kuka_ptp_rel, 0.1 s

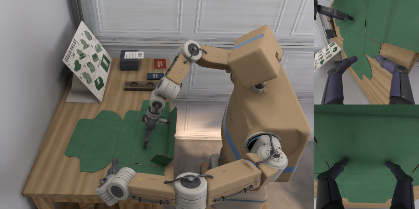R joints 119 -13 -117 73 -65 20 89, 462 -14 838, 21 0 -98, 3 100 0, 96, tips 0 -56 146, 0 56 146. L joints 103 34 -111 54 -42 55 52, 559 211 879, 10 -76 -64, -9 63 -77, 46, tips 0 31 146, 0 -31 147. Torso joints 365. Base. Camera 362 853 1825, 5 -74 -67, -100 -7 1

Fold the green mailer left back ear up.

R: GRIP(100.4)
L: GRIP(46.0)
